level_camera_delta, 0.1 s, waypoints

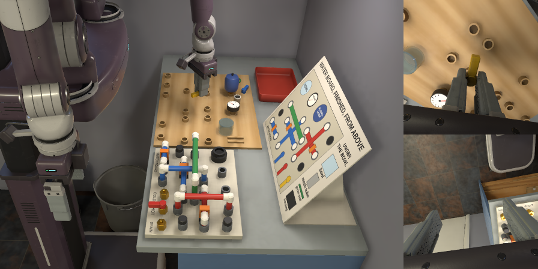R -232 581 523, 0 100 0, -1 0 100, 94. L 24 722 1113, -1 100 1, -55 -2 83, 17. Base. Camera 828, 2 63 77, 100 -4 0

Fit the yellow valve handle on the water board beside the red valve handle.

R500500500 L508478400499505500483 B500499500
